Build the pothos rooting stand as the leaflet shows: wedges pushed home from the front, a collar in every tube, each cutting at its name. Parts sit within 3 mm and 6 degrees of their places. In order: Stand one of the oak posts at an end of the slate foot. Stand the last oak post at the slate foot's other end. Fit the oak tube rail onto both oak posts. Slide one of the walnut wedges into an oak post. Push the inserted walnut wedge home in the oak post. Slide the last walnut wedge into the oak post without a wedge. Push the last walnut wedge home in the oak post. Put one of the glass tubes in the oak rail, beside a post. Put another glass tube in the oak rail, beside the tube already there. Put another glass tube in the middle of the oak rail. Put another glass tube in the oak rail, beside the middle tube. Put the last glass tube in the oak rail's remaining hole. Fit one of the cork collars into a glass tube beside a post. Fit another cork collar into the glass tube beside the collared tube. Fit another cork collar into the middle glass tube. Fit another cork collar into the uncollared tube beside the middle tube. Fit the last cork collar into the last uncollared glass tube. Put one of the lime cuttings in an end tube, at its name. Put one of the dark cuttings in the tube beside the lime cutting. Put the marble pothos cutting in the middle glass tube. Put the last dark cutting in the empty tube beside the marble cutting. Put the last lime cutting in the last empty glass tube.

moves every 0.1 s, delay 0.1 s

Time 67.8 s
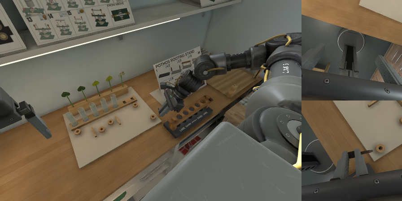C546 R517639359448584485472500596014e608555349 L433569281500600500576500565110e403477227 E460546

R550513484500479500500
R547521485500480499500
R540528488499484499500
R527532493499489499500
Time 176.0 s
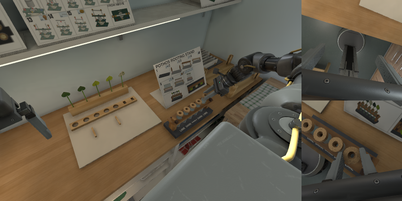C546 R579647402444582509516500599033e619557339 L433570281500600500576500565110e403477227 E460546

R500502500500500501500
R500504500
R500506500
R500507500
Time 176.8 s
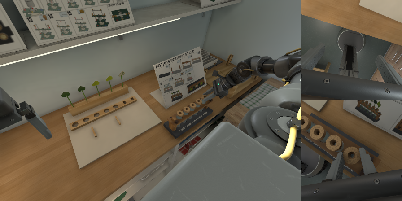C546 R579652402443582509516500599033e618557340 L433570281500600500576500565110e403477227 E460546

R500503500
hold
hold
hold
R500500500500500500512
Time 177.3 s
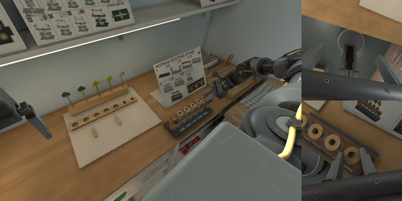C546 R579652402443582509516500599033e617557340 L433570281500600500576500565110e403477227 E460546

hold
hold
hold
hold
hold
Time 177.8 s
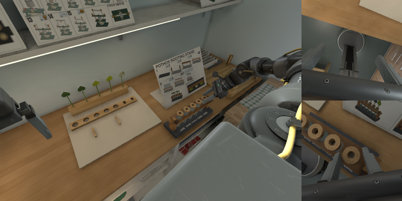C546 R579652402443582509516500599045e617557340 L433570281500600500576500565110e403477227 E460546

R501494500
R504484500
R501474500
R492470500500501501500
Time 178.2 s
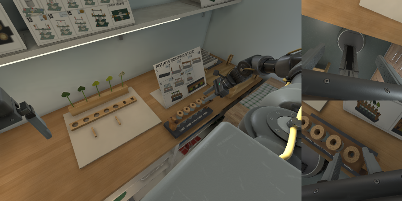C546 R580646402443582509516500599045e619557338 L433570281500600500576500565110e403477227 E460546

R478469502500502503500
R463469506501503504500
R451472509501504505500
R444475510501504506500
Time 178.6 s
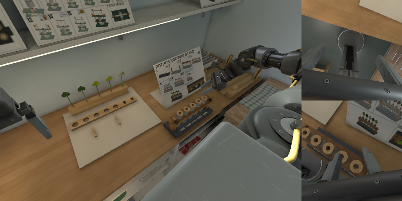C546 R567635404440579512520500598045e621556337 L433570281500600500576500565110e403477227 E460546

R443479510502505507500
R441482511503505508500
R441487511503506509500
R440491511503507510500
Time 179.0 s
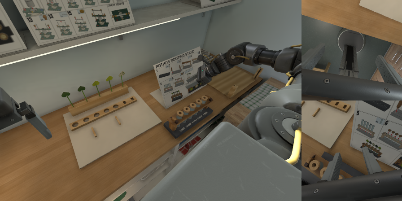C546 R544628408433572519526499596045e617555341 L433570281500600500576500565110e403477227 E460546

R441493511503508511500
R440492512504508512500
R440491512505507512500
R441491511505507511500
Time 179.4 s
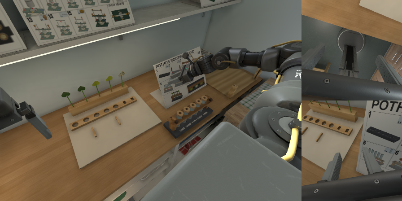C546 R521625413426560529536500593045e610556348 L433570281500600500576500565110e403477227 E460546

R441492510505506510500e471501524
R441492511504506509500e465504525
R442491512504505508500e464504524
R441493511504505507500
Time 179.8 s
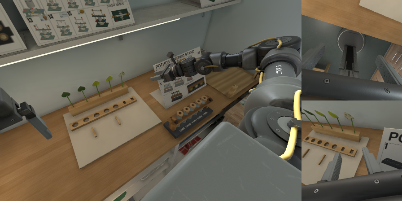C546 R497622417421549538543500590045e597558357 L433570281500600500576500565110e403477227 E460546

R441492511504504506500
R443491510503503505500
R448490510502502504500
R458492507
